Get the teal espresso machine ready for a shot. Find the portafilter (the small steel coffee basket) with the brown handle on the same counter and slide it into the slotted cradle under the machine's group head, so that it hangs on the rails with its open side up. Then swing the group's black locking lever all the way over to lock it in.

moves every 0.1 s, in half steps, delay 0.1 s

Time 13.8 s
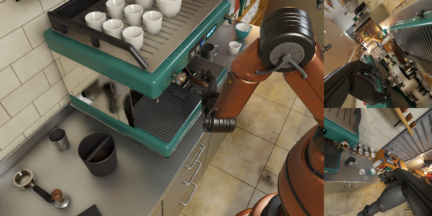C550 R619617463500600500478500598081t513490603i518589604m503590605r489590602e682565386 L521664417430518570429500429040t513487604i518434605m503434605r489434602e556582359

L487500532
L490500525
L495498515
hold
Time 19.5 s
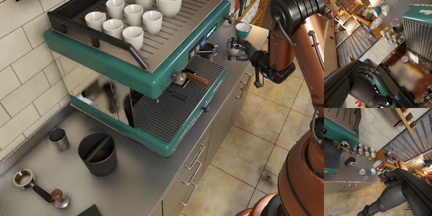C550 R619617463500600500478500598081t513490603i518589604m503590605r489590602e682565386 L562664455407517532468500405060t513498604i517425606m503425605r489424602e576584393

L527496494
L511500498
hold
hold
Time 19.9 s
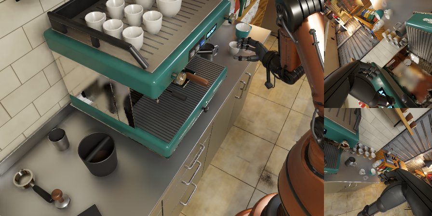C550 R619617463500600500478500598081t513490603i518589604m503590605r489590602e682564386 L567663454407517532468500405060t513497604i517425606m503424605r489424602e577584394

hold
hold
hold
hold
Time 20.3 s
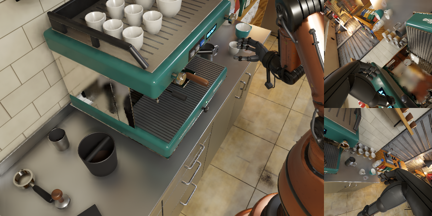C550 R619617463500600500478500598081t513490603i518589604m503590605r489590602e682564386 L567663454407517532468500405060t513497604i517425606m503424605r489424602e577584394

hold
hold
hold
hold
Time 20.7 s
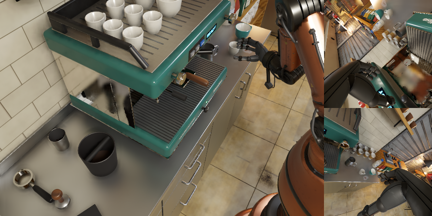C550 R619617463500600500478500598081t513490603i518589604m503590605r489590602e682564386 L567663454407517532468500405060t513497604i517425606m503424605r489424602e577584394

done
